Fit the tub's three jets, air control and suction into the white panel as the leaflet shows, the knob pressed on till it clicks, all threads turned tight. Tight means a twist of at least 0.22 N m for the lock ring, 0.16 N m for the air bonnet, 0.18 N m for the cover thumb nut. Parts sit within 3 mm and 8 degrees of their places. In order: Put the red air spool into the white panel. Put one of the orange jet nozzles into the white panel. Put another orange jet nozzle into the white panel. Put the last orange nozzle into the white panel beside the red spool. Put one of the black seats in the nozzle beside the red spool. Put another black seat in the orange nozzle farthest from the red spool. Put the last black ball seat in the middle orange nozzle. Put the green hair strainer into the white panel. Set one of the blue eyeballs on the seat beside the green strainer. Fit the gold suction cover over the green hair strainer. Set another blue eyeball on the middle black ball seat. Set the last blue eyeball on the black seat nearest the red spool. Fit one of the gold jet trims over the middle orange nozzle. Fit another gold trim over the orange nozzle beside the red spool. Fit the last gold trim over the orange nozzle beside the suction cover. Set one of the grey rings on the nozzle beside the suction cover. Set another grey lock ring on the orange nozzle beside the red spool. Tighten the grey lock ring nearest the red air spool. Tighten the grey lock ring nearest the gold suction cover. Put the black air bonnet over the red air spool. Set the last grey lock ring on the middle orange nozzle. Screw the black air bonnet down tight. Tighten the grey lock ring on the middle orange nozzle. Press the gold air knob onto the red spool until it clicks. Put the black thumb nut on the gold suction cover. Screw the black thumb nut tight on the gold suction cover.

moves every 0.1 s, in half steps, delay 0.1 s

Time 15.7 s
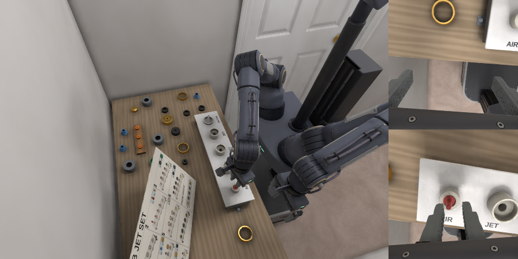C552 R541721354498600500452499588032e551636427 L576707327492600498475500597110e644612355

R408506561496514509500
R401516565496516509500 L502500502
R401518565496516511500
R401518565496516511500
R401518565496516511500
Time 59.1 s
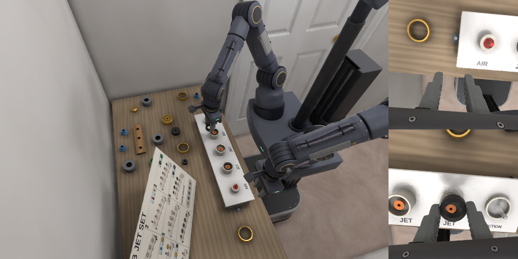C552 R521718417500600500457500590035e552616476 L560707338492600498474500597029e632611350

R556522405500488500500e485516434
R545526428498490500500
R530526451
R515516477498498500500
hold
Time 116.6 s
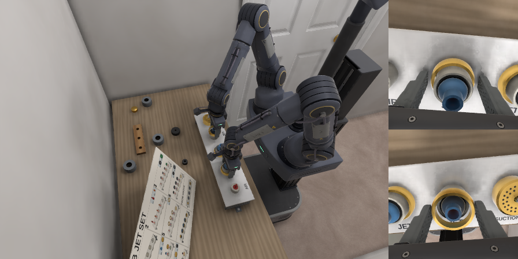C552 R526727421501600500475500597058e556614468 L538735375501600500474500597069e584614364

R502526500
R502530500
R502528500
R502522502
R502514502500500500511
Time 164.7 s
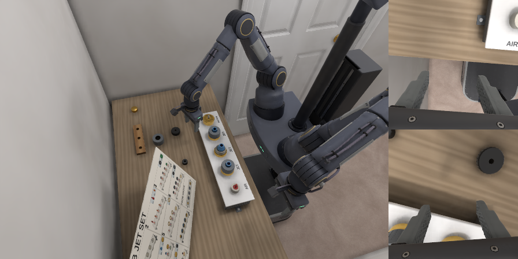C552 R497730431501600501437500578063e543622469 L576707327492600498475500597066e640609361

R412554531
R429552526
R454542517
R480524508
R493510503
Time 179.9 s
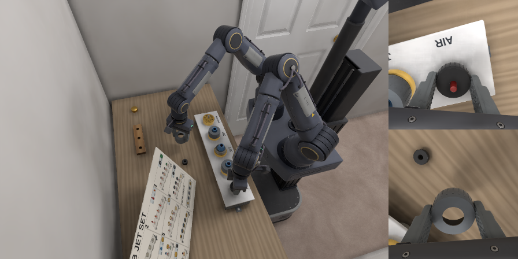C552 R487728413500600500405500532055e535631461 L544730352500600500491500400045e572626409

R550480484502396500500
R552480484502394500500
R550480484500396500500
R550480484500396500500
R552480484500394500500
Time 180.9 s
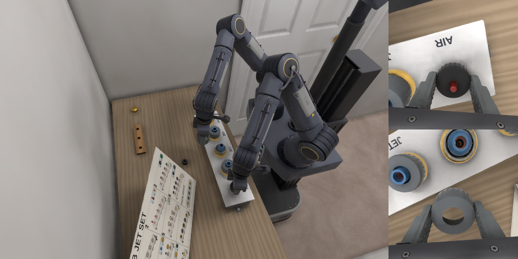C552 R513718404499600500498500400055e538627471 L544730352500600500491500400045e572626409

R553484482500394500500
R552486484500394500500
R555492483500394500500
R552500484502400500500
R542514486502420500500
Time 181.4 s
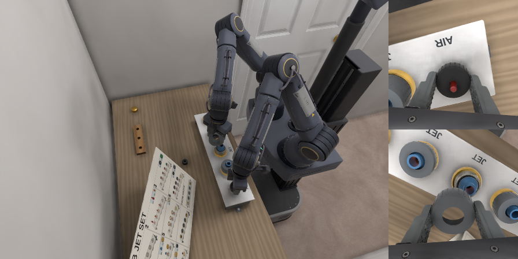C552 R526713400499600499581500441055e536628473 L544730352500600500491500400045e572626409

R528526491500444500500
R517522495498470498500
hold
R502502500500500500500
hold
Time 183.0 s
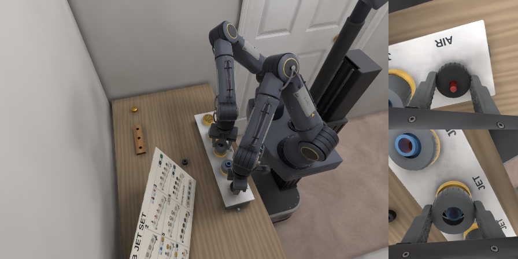C552 R532725398500600500598500480055e531634469 L544730352500600500491500400045e572626409

R502514500
R502512500
hold
hold
R502504500
R502506500
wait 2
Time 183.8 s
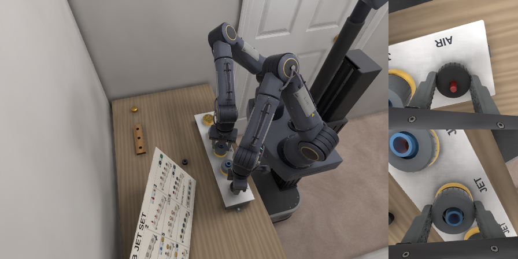C552 R532728398500600500598500481055e530635468 L544730352500600500491500400045e572626409

hold
R502506500500500500518
hold
hold
hold
hold
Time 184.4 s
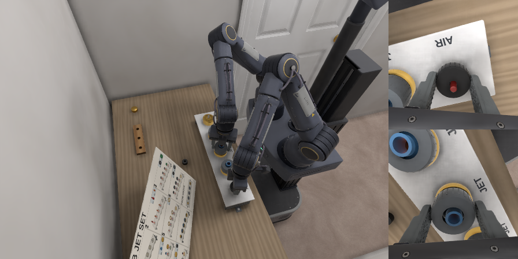C552 R532728398500600500598500481066e530635468 L544730352500600500492500400045e572626409

hold
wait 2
R502484500502536500500 L502504500
R502466502502574498500 L502504500500508500500
R498456508502598498500 L502504500500546500500
R497460516500604498500 L502504500500586500500
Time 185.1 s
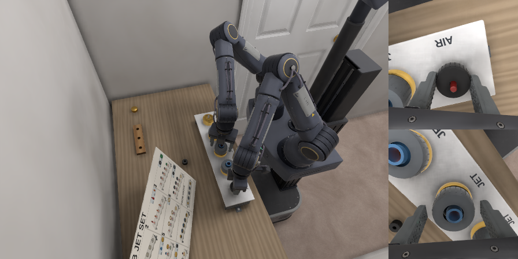C552 R532725398500600501591500458073e532632468 L544730352500600500490500401045e572626409

R490468527502606498500 L502504500500608500500
R487478536502604498500 L502504500500612500500
R483484542500604498500 L502504500500612500500
R485486544500606498500 L502504500500606500500
R483488543500608498500 L502504502500572500500
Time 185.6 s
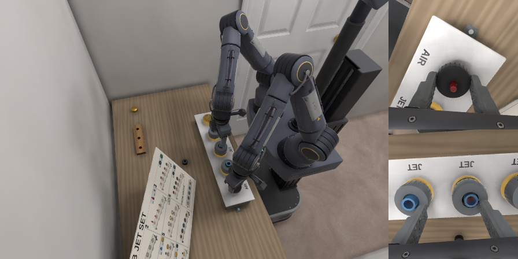C552 R529717405503600500520500402073e541623473 L544730352500600500417500444045e578618397

R483490542500604498500 L502504500500532500511
R483490543500604498500 L502504500500512500500
R483490543500604498500 L502504500500508500500
R481488543498604500500
R481488545498606500500
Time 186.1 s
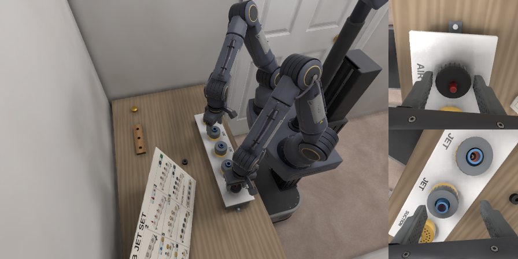C552 R524714416504600497432500426073e550617480 L544731352500600500403500477056e580616392

R483490545498606500500
R481490543498606500500
R481490543498606500500
R481490543498606500500
R481490545498606500500
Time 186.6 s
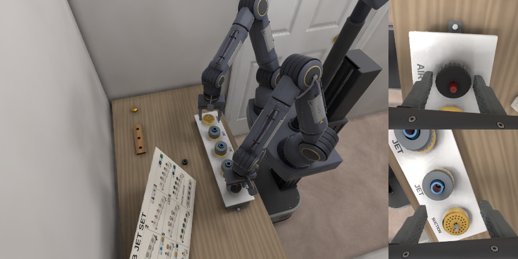C552 R519711428499600493401500512073e559613485 L544731352500600500403500478056e580616392

R481490545500604500500
R481490545500606502500
R481488545500602502500
R483490542500580502500
R486492538500556502500
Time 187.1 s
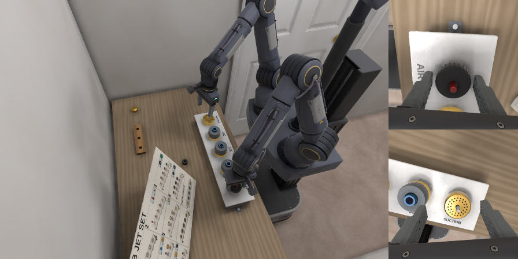C552 R513708439493600496451500587073e566610488 L544731352500600500403500478056e580616392

R493496523500528500500
R498500508500510500500
hold
R502502500
hold
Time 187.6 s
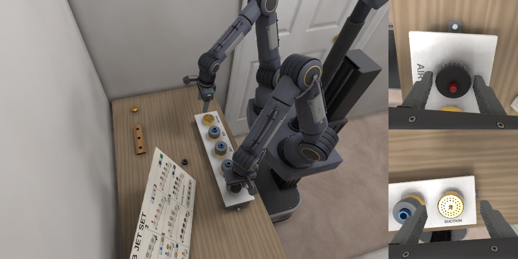C552 R511707444492600498475500597073e568610489 L544731352500600500403500478056e580616392

hold
hold
R502502500
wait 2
L502502500500456500500e494506519
L502500500500414500500
L502500502500392500500
L502502500500392500500
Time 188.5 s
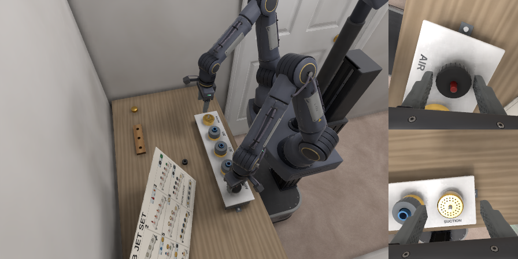C552 R511707444492600498475500597073e568610489 L544730352500600500418500443056e579617396

L502502500500390500500
L500502498500392502500e478534549
L500502500500392502500
L502502500500392500500
L502502500500392500500
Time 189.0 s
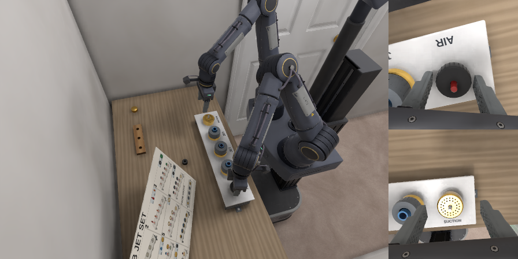C552 R511707444492600498475500597073e568610489 L544730352500600500502500400056e572627410

L502502498500392500500
L504502499500392500500
L502502498500398500460
L502502500500432500460
L502502500500468500460
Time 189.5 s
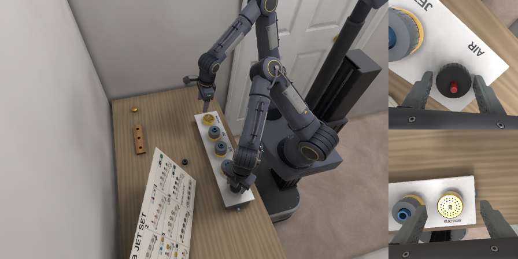C552 R511707444492600498475500597073e568610489 L544730352500600500582500442056e566639419

hold
L502502498500498500500
hold
L502502498500500500460
L500502500500500502490
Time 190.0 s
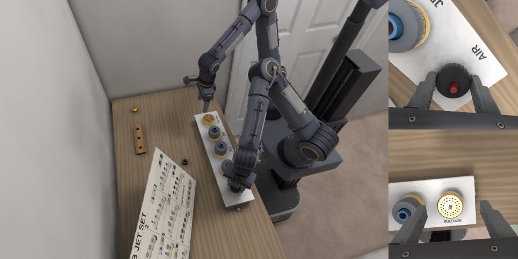C552 R511707444492600498475500597073e568610489 L544730352501600500586499448047e565640420

L500502500500500500490
L500502500500500500490
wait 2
L500502500500544500500
L500502500500586500500
L500502500500608500500
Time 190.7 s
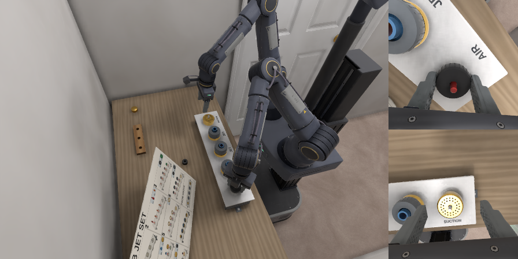C552 R511707444492600498475500597073e568610489 L544730352500600500580499441046e565639420

L500502500500610500500
L500502500502612500500
L500502500502610500500
L500502502502610500500
L500502502502610500500
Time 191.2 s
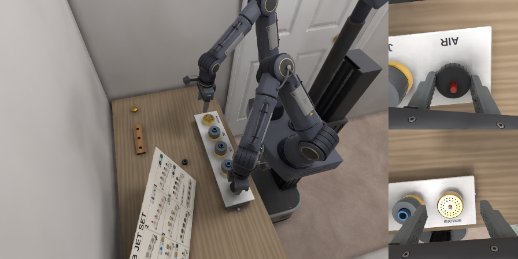C552 R511707444492600498475500597073e568610489 L544730352501600499498499400046e571628411

L500502502502610500500
L500502502502610500500
L500502502502610500500e533462439
L502502502502606500500
L502502502502570500500
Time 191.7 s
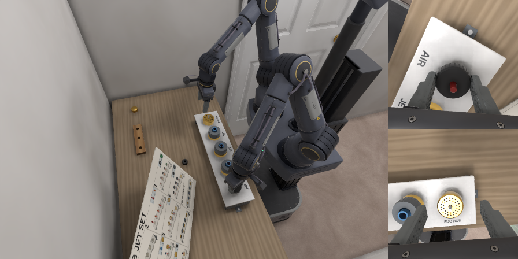C552 R511707444492600498475500597073e568610489 L544730352500600499416499446046e578618398

L502502502502534500510
L502502502502512498500
L502502502502508498500
hold
hold
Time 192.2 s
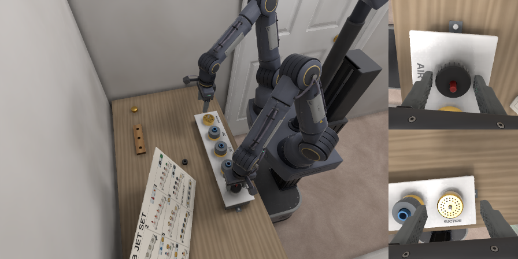C552 R511707444492600498475500597073e568610489 L544731352500600500403500477056e580616392

hold
hold
L502502500500458500500
L502502500500414500500
L500502500500392502500
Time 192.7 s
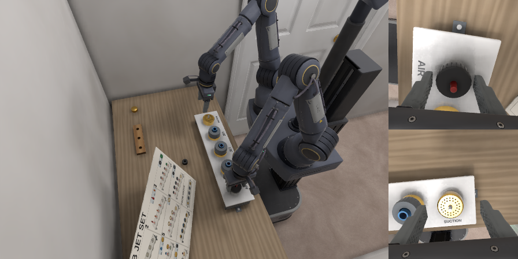C552 R511707444492600498475500597073e568610489 L544731352500600500408500460056e579616393

L500502500500390502500e479530555
L502502500500392500500
L502502500500392500500
L502502500500392500500
L502502500500390500500
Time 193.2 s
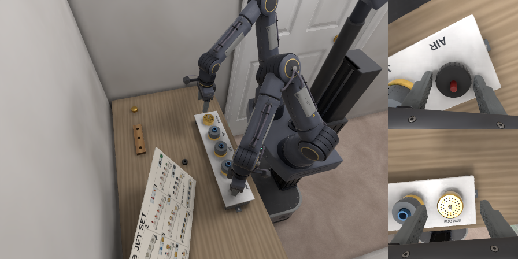C552 R511707444492600498475500597073e568610489 L544730352500600500482500402056e573625408

L502502498500392500500
L502502498500392500500
L502502500500390500500
L502502500500398500460
L502502500500430500460
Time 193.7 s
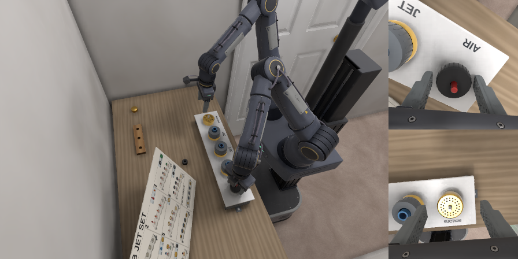C552 R511707444492600498475500597073e568610489 L544730352500600500571500429056e566637418

L502502498500466500460
L502502498500490500500
hold
L502502500500500500460
L502502500500502500490
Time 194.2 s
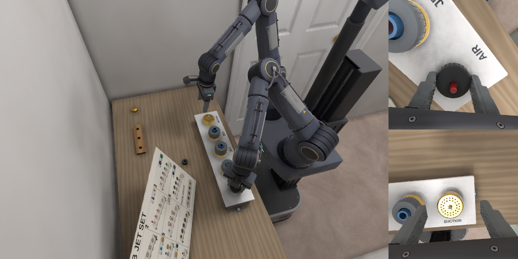C552 R511707444492600498475500597073e568610489 L544730352500600500586500449045e565641421

L502502500500502500490
L502502500500500500490
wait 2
L502502500500544500500
L502502500500588500500
L502502500500610500500
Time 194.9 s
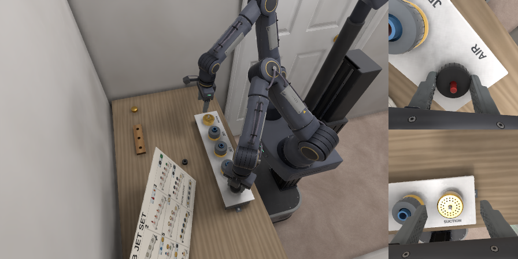C552 R511707444492600498475500597073e568610489 L544730352500600500580500440045e565640420

L502502500500612500500
L500502500500614500500
L500502500500614500500
L500502502500612500500
L500502502500614500500
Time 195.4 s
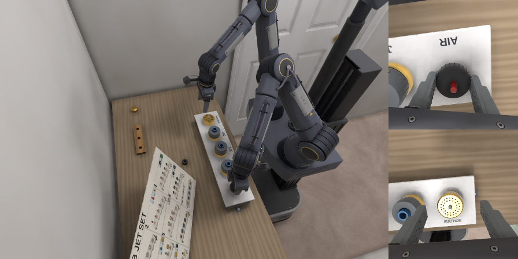C552 R511707444492600498475500597073e568610489 L544731352500600499495499400045e571628411

L502502502502616500500e532454441
L502502502502614500500
L502502502502614500500
L502502502502606500500
L502502502502574500500
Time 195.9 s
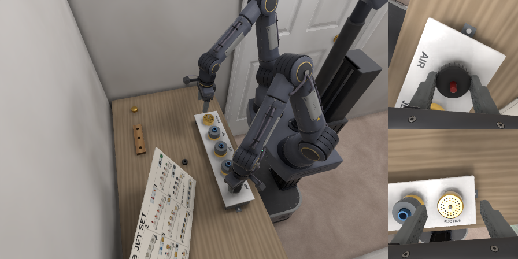C552 R511707444492600498475500597073e568610489 L544731352500600499419500442045e578618397

L502502502502534500511
L502502502500512500500
L502502502500508500500
hold
hold
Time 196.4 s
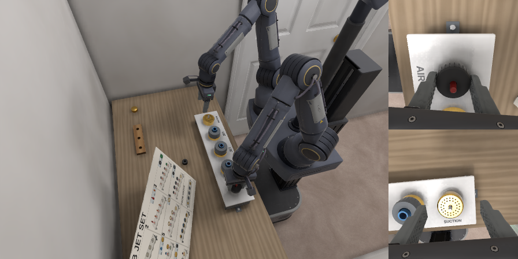C552 R511707444492600498475500597073e568610489 L544731352499600499401499484045e580616392

hold
hold
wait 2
L502502500500454500500e492506517
L502502500500408500500
L502502500500386500500
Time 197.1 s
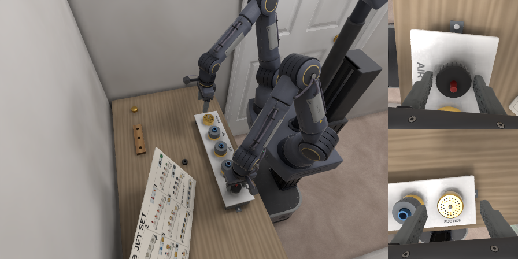C552 R511707444492600498475500597073e568610489 L544731352500600500403500474056e580616393

L500502500500384500500
L500502500500384502500
L502502500500382502500
L504502501500386500500
L502502498500386500500
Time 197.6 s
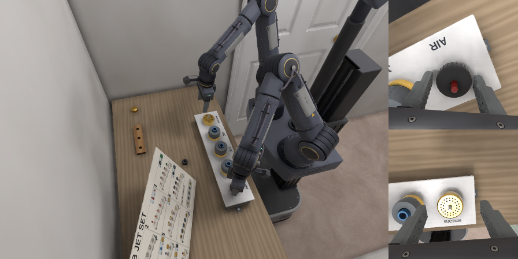C552 R511707444492600498475500597073e568610489 L544731353500600500483500402056e572626408

L500502498500384500500
L502502498500384502500
L502502500500386500500
L504502501500390500460
L502502500500426500460
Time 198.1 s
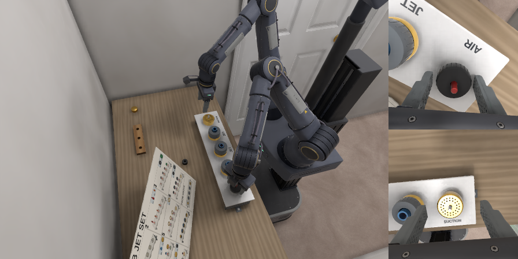C552 R511707444492600498475500597073e568610489 L544731352500600500575500434056e566638419

L502502498500466500460
L500502500502490500460
L500502500500498500490
L500502500500500500490
L500502500500500502490
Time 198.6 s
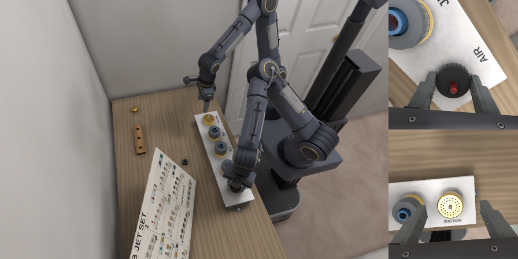C552 R511707444492600498475500597073e568610489 L544731352501600499589499455046e564642422

hold
hold
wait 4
L500502500502546500500
L500502500502590500500
L500502500502612500500
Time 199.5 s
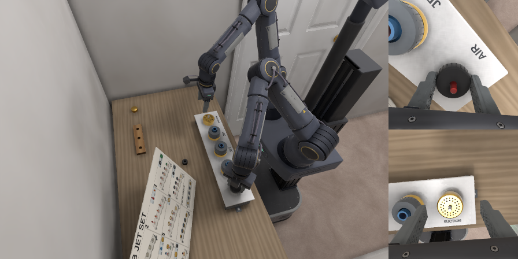C552 R511707444492600498475500597073e568610489 L544731352501600500579499438046e564641421

L500502500500614502500
L500502500502614502500
L500502500502616500500
L500502502502614500500
L500502502502614500500
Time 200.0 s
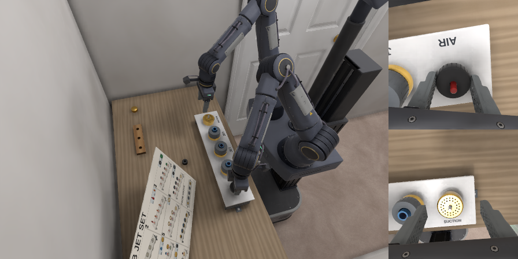C552 R511707444492600498475500597073e568610489 L544731352500600499492499400046e570629412

L500502502502614500500
L500502502502616500500e533456439
L500502502502616500500
L500502502502606500500
L502502502502574500500
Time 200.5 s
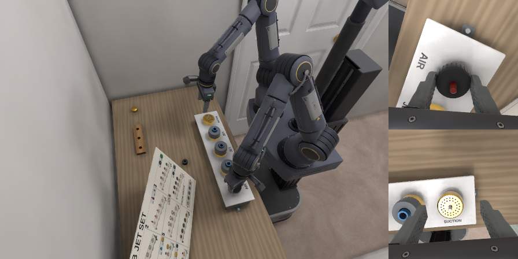C552 R511707444492600498475500597073e568610489 L544731352500600499412499453046e577619399

L501502504502534498510
L501502504502516498500
L501502504502510500500
L502502502
hold
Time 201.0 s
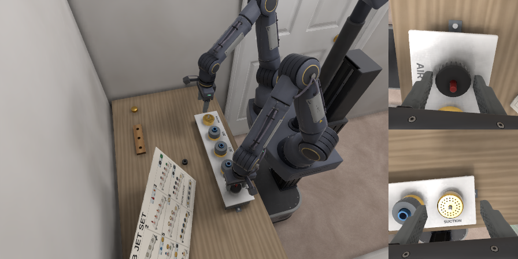C552 R511707444492600498475500597073e568610489 L544731352499600500403499477056e580616393

hold
hold
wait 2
L502502500500456500500
L502502500500410500500e483522545
L500502500500388500500
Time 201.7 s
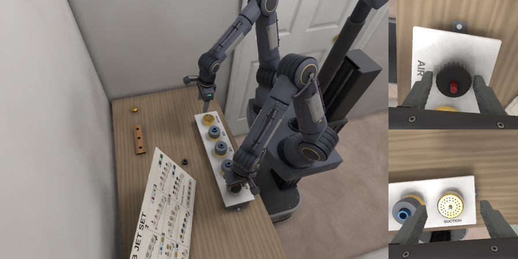C552 R511707444492600498475500597073e568610489 L544731352500600500409500459056e579617395

L500502500500388500500
L502502500500388500500
L502502500500388500500
L502502498500388500500
L502502498500390500500
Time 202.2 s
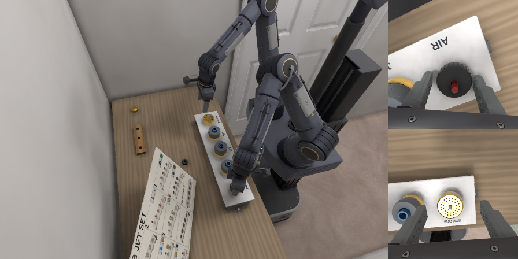C552 R511707444492600498475500597073e568610489 L544731352500600500486500401056e572627409

L502502500500388500500
L502502500500388500500
L502502498500386500500
L502502498500396500460
L502502498500428500460
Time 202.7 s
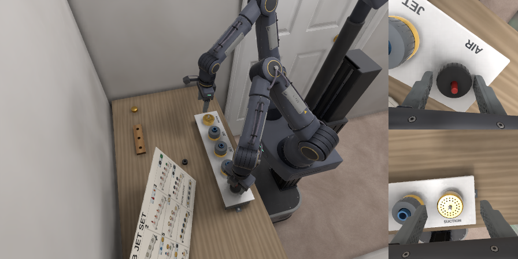C552 R511707444492600498475500597073e568610489 L544731352500600500575500434056e566639419

L502502500500464500460
L502502500500490500460
L500502500500500500490
L500502500500502500490
L500502500500500500490
hold
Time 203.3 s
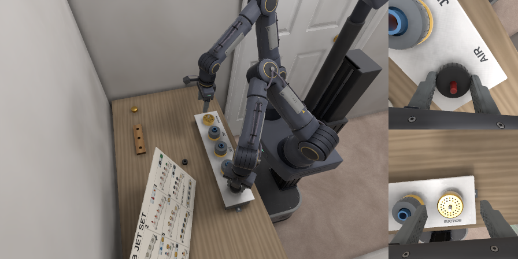C552 R511707444492600498475500597073e568610489 L544731352500600500589500455046e564643422

hold
hold
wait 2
L500502500500548500500
L500502500500592500500
L500502500500616500500
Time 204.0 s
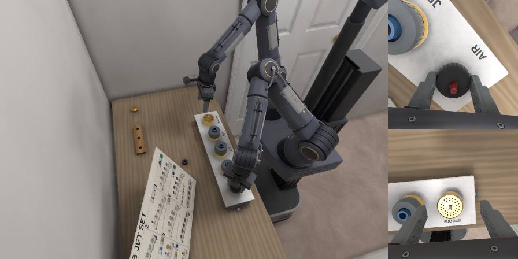C552 R511707444492600498475500597073e568610489 L544731352500600500579500439046e564642421

L500502500500620500500
L500502500500618500500
L500502502500618500500
L500502502500616500500
L500502502502616500500
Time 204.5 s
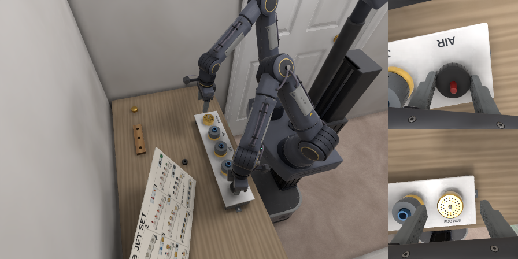C552 R511707444492600498475500597073e568610489 L544731352500600499488500401046e570629412

L500502502502618500500
L500502502502620500500
L500502502502620500500e534458435
L500502502502612500500
L502502502502576500500
